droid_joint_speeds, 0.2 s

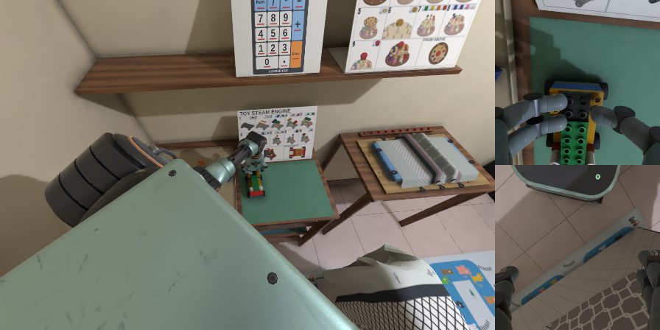R joints -29 11 64 16 -36 -23, 104 -331 688, 0 0 -100, 97 26 0, 126, tips 0 -75 146, 12 74 147, -12 74 147. L joints 17 16 62 16 -79 134, 490 375 877, 0 0 -100, 78 -62 0, 22, tips 0 21 130, 12 -18 130, -12 -18 131. Torso joints 935. Base. Head 44 56. Camera 103 50 1685, 40 39 -83, 69 -72 0

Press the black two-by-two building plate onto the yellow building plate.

[0.00, 0.00, 0.00, 0.00, 0.00, 0.00, 0.00, 0.000, 0.000, 0.000, 0.000, 0.000, 0.000, 0.000, 0.000, 0.000, 0.00, 0.00, 0.00, 0.00, 0.00, 0.00, 0.89, 0.000, -0.018, 0.001, 0.000, 0.016, 0.000, 0.000, 0.016, 0.000, 0.000, 0.000, 0.000, 0.00, 0.00, 0.00]
